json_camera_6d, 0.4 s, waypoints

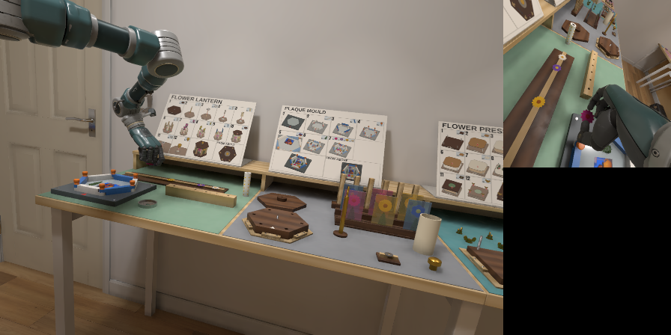R -363 -7 1059, -13 93 33, 87 27 -41, 13, tips 17 27 106, 17 66 108, 6 44 68, -10 41 61, -21 40 54. Base. Camera 334, 10 -97 -20
{"arm": {"position": [-0.363, -0.007, 1.059], "rotation": [0.473, -0.238, 0.848, 0.872, 0.268, -0.411], "gripper": 0.013, "thumb": [0.017, 0.027, 0.106], "index": [0.017, 0.066, 0.108], "middle": [0.006, 0.044, 0.068], "ring": [-0.010, 0.041, 0.061], "little": [-0.021, 0.040, 0.054]}, "base": [0.000, 0.000, 0.000]}

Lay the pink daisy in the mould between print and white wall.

{"arm": {"position": [-0.461, 0.002, 0.984], "rotation": [0.499, -0.115, 0.859, 0.830, 0.350, -0.435], "gripper": 0.010, "thumb": [0.017, 0.029, 0.105], "index": [0.018, 0.064, 0.107], "middle": [0.006, 0.043, 0.068], "ring": [-0.010, 0.041, 0.060], "little": [-0.021, 0.040, 0.054]}, "base": [0.000, 0.000, 0.000]}
